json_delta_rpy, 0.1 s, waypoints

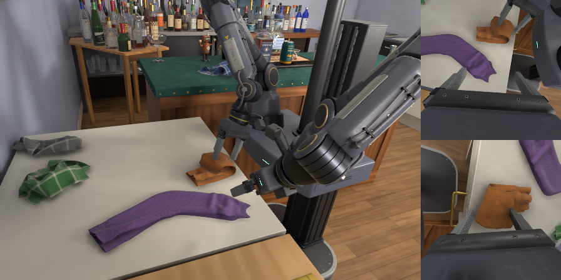R 315 19 817, 36 11 -93, 89 27 38, 83. L 356 256 887, 7 -67 -74, -99 -10 0, 110. Base. Camera 685 681 1301, -37 -79 -49, -91 40 4

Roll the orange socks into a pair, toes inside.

{"right": {"position": {"x": 5.0, "y": 0.4, "z": -2.9}, "rotation": {"roll": -0.2, "pitch": 0.4, "yaw": 0.0}, "grip": 0.73}, "left": {"position": {"x": 0.1, "y": 0.2, "z": 0.2}}, "base": {"forward": -0.3, "left": 0.1, "turn_left": 0.0}}
